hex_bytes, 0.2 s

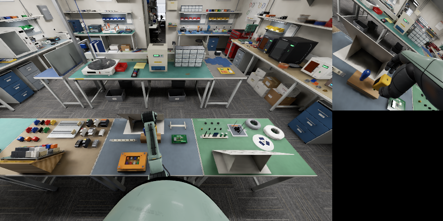R -124 718 553, -1 100 -1, 0 1 100, 59, tips 20 17 149, 31 95 150, 8 95 150, -13 48 79. Base. Head 0 45. Camera 983, 0 71 71, 100 0 0

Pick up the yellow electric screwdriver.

74089682E8008008007E3800800800800800800800800800800800800800800800800800
